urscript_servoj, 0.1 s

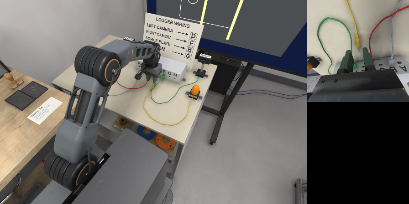R joints 82 42 79 0 58 2, 134 -539 79, 0 -1 -100, 100 10 0, 28. Torso joints 395. Base. Camera -237 -29 706, 35 -49 -80, -83 -56 -3
servoj([1.4344, 0.7280, 1.3832, -0.0008, 1.0174, 0.0385])
rq_move(179)
set_torso([0.395])
set_base([0.000, 0.000, 0.0000])

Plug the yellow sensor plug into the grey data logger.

servoj([1.4301, 0.7127, 1.4129, 0.0004, 1.0074, 0.0421])
set_base([0.000, 0.000, 0.0002])
